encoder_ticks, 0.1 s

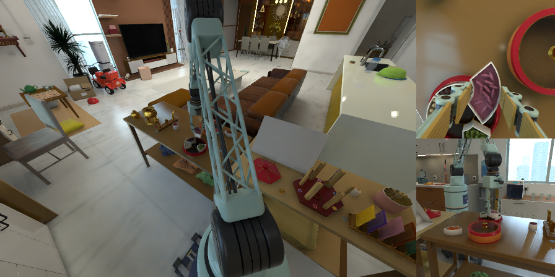R joints 42 47 95 0 36 -7, 654 -554 108, 2 -1 -100, -57 -82 0, 57. Torso joints 157. Base. Camera 31 142 796, 46 -61 -64, -80 -60 0
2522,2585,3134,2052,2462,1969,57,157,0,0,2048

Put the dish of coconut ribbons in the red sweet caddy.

2526,2570,3189,2049,2435,1790,47,157,0,0,2048
